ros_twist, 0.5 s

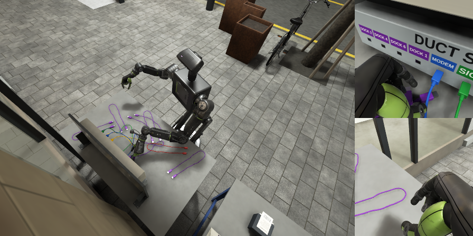R 401 -447 184, 41 45 -79, 74 -67 0, 18, tips 15 24 124, 15 70 125, 6 43 74, -10 40 66, -22 39 59. L 627 114 58, 53 -23 -81, -40 -91 0, 18, tips 15 -24 125, 15 -70 126, 6 -44 74, -10 -40 66, -21 -39 59. Base. Camera 689 681 1310, -37 -43 -82, -83 56 8

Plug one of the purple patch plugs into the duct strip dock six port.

right_twist: {linear: {x: 0.000, y: 0.000, z: 0.000}, angular: {x: 0.00, y: 0.00, z: 0.00}}
right_gripper: {position: 0.018}
right_thumb: {thumb_x: 0.000, thumb_y: 0.000, thumb_z: 0.000}
right_index: {index_x: 0.000, index_y: 0.000, index_z: 0.000}
right_middle: {middle_x: 0.000, middle_y: 0.000, middle_z: 0.000}
right_ring: {ring_x: 0.000, ring_y: 0.000, ring_z: 0.000}
right_little: {little_x: 0.000, little_y: 0.000, little_z: 0.000}
left_twist: {linear: {x: 0.008, y: -0.007, z: -0.014}, angular: {x: 0.00, y: 0.00, z: 0.01}}
left_gripper: {position: 0.018}
left_thumb: {thumb_x: 0.000, thumb_y: 0.000, thumb_z: 0.000}
left_index: {index_x: 0.000, index_y: 0.000, index_z: 0.000}
left_middle: {middle_x: 0.000, middle_y: 0.000, middle_z: 0.000}
left_ring: {ring_x: 0.000, ring_y: 0.000, ring_z: 0.000}
left_little: {little_x: 0.000, little_y: 0.000, little_z: 0.000}
cmd_vel: {linear: {x: 0.000, y: 0.000}, angular: {z: 0.000}}
